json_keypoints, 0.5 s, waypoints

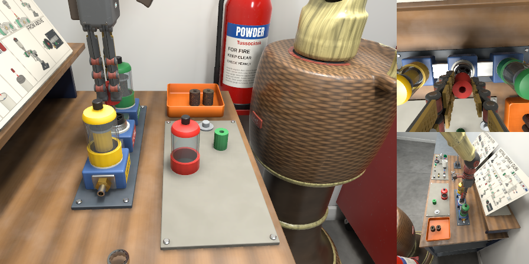R 592 108 1002, 0 0 -100, -20 -98 0, 27. Camera 580 672 1242, -25 -81 -53, -96 27 3
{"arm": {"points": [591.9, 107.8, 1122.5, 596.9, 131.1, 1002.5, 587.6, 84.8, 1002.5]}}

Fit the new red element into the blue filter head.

{"arm": {"points": [591.6, 107.8, 1088.8, 595.9, 126.0, 968.8, 588.6, 90.2, 968.7]}}
